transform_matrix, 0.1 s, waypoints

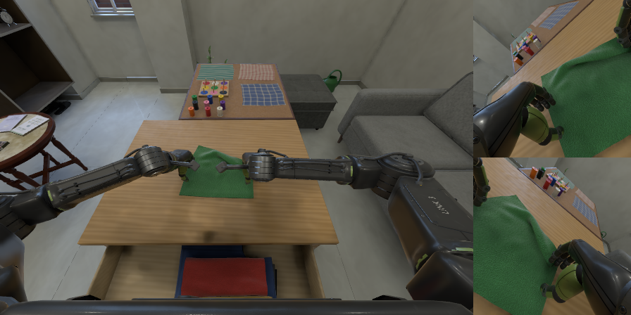R 466 -37 795, 2 3 -100, 100 4 2, 44, tips 15 17 124, 21 76 125, 3 77 126, -12 76 122, -27 79 109. L 476 181 795, 1 -3 -100, -99 14 -1, 45, tips 15 -17 124, 21 -76 125, 4 -77 125, -12 -77 121, -28 -79 109. Base. Head 0 50. Camera 100 1 1333, 64 0 -77, 0 -100 0
right matrix: -0.037 0.999 0.022 0.466 0.999 0.037 0.035 -0.037 0.034 0.023 -0.999 0.795; gripper: 0.044; thumb: 0.015 0.017 0.124; index: 0.021 0.076 0.125; middle: 0.003 0.077 0.126; ring: -0.012 0.076 0.122; little: -0.027 0.079 0.109
left matrix: -0.136 -0.991 0.007 0.476 -0.990 0.136 -0.033 0.181 0.031 -0.011 -0.999 0.795; gripper: 0.045; thumb: 0.015 -0.017 0.124; index: 0.021 -0.076 0.125; middle: 0.004 -0.077 0.125; ring: -0.012 -0.077 0.121; little: -0.028 -0.079 0.109
base: 0.000 0.000 0.000
head: 0.000 0.873

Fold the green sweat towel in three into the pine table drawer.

right matrix: -0.037 0.999 0.024 0.466 0.999 0.036 0.035 -0.037 0.034 0.025 -0.999 0.786; middle: 0.004 0.076 0.125; ring: -0.013 0.076 0.122
left matrix: -0.136 -0.991 0.008 0.476 -0.990 0.136 -0.033 0.180 0.032 -0.013 -0.999 0.785; gripper: 0.044
head: -0.003 0.872
